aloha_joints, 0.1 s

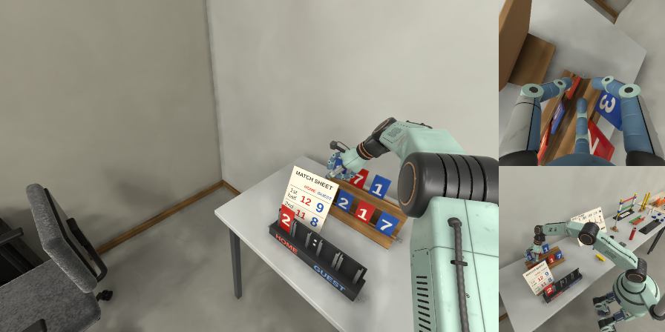R joints 32 41 58 39 61 12, 638 -267 162, 45 27 -85, 51 -86 0, 35, tips 0 -26 147, 22 13 146, -22 13 147. Torso joints 160. Base. Camera 67 190 667, 79 -18 -58, -23 -97 0
[0.566, 0.722, 1.015, 0.686, 1.057, 0.203, 0.25, 0.000, -0.026, 0.147, 0.022, 0.013, 0.146, -0.022, 0.013, 0.147, 0.160, 0.000, 0.000, 0.000]

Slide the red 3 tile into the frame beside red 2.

[0.564, 0.734, 1.035, 0.698, 1.027, 0.181, 0.25, 0.000, -0.026, 0.147, 0.022, 0.013, 0.147, -0.022, 0.013, 0.147, 0.160, 0.000, 0.000, 0.000]
